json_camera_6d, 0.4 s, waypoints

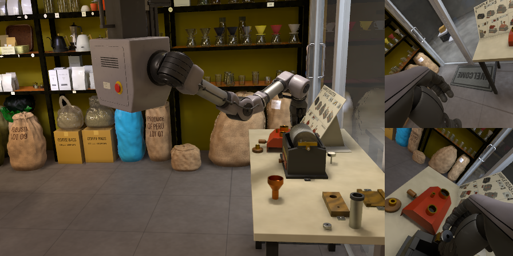R 475 -21 1794, 2 97 25, 24 -25 94, 18, tips 15 28 124, 22 61 125, 5 60 125, -12 43 55, -28 40 51. L -130 -260 2097, 5 96 26, -75 21 -63, 40, tips 15 -19 124, 23 -74 125, 5 -75 126, -13 -75 122, -34 -75 109. Base. Camera 662, -5 -96 -27
{"right": {"position": [0.475, -0.021, 1.794], "rotation": [-0.971, -0.045, 0.236, 0.240, -0.247, 0.939], "gripper": 0.018, "thumb": [0.015, 0.028, 0.124], "index": [0.022, 0.061, 0.125], "middle": [0.005, 0.060, 0.125], "ring": [-0.012, 0.043, 0.055], "little": [-0.028, 0.040, 0.051]}, "left": {"position": [-0.130, -0.260, 2.097], "rotation": [0.662, 0.168, -0.730, -0.748, 0.208, -0.630], "gripper": 0.040, "thumb": [0.015, -0.019, 0.124], "index": [0.023, -0.074, 0.125], "middle": [0.005, -0.075, 0.126], "ring": [-0.013, -0.075, 0.122], "little": [-0.034, -0.075, 0.109]}, "base": [0.000, 0.000, 0.000]}

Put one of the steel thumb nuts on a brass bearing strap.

{"right": {"position": [0.477, -0.019, 1.795], "rotation": [-0.543, -0.204, 0.815, 0.840, -0.154, 0.521], "gripper": 0.003, "thumb": [0.016, 0.045, 0.119], "index": [0.021, 0.052, 0.121], "middle": [0.005, 0.053, 0.122], "ring": [-0.012, 0.043, 0.055], "little": [-0.027, 0.040, 0.051]}, "left": {"position": [-0.130, -0.261, 2.097], "rotation": [0.664, 0.167, -0.729, -0.746, 0.209, -0.632], "gripper": 0.040, "thumb": [0.015, -0.019, 0.124], "index": [0.023, -0.075, 0.125], "middle": [0.005, -0.075, 0.126], "ring": [-0.014, -0.075, 0.122], "little": [-0.034, -0.075, 0.109]}, "base": [0.000, 0.000, 0.000]}
